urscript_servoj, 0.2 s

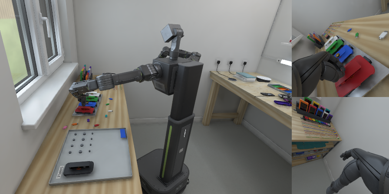R joints 102 72 -91 126 69 -75 56, 482 -265 1082, 0 -1 -100, 100 0 0, 81, tips 13 -11 103, 20 90 104, 5 89 105, -8 34 55, -18 33 50. L joints 41 85 -64 73 132 -50 -74, 435 538 873, -1 0 -100, -77 63 1, 0, tips 13 -37 102, 19 -45 104, 5 -44 104, -8 -33 51, -18 -33 46. Torso joints 738. Base. Camera -747 980 1525, 67 -62 -42, -65 -76 8
servoj([1.7831, 1.2625, -1.5883, 2.1906, 1.2026, -1.3052, 0.9726]) # right
rq_move(0) # right
set_thumb([0.013, -0.011, 0.103]) # right
set_index([0.020, 0.090, 0.104]) # right
set_middle([0.005, 0.089, 0.105]) # right
set_ring([-0.008, 0.034, 0.055]) # right
set_little([-0.018, 0.033, 0.050]) # right
servoj([0.7074, 1.4819, -1.1122, 1.2657, 2.2990, -0.8745, -1.2941]) # left
rq_move(255) # left
set_thumb([0.013, -0.037, 0.102]) # left
set_index([0.019, -0.045, 0.104]) # left
set_middle([0.005, -0.044, 0.104]) # left
set_ring([-0.008, -0.033, 0.051]) # left
set_little([-0.018, -0.033, 0.046]) # left
set_torso([0.738])
set_base([0.000, 0.000, 0.0000])

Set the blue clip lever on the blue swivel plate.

servoj([1.7824, 1.2633, -1.5888, 2.1923, 1.2010, -1.3048, 0.9740]) # right
rq_move(2) # right
servoj([0.7137, 1.4949, -1.1049, 1.2785, 2.2940, -0.8845, -1.2807]) # left
rq_move(236) # left
set_thumb([0.013, -0.030, 0.104]) # left
set_index([0.020, -0.049, 0.105]) # left
set_middle([0.006, -0.049, 0.105]) # left
set_ring([-0.008, -0.034, 0.054]) # left
set_little([-0.018, -0.033, 0.050]) # left
set_base([0.000, 0.000, 0.0004])
